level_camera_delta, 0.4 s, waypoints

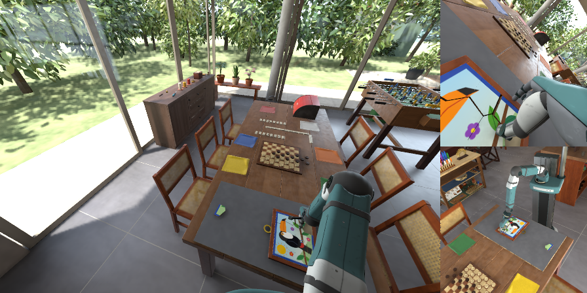R 469 910 480, 7 100 -6, 42 3 91, 41, tips 16 8 124, 15 84 126, 6 44 66. Base. Camera 1715, 0 61 80, 100 0 0

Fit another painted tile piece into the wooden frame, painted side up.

R534496480491506504501t500499500i500501500m500500508 B500500500
